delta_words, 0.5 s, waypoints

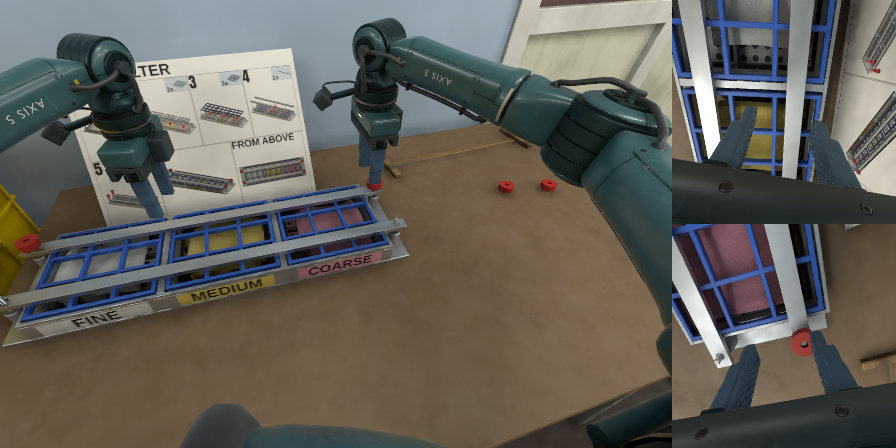R 63 341 518, 0 100 -1, -25 1 97, 49. L -289 337 423, 0 100 -1, -9 1 100, 51. Base. Head -17 43. Camera 457, 0 68 73, 100 0 0

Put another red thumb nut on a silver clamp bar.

R left 3 up 1 near 5 ccw 45 open 3 L right 53 away 14 ccw 8 B500500500
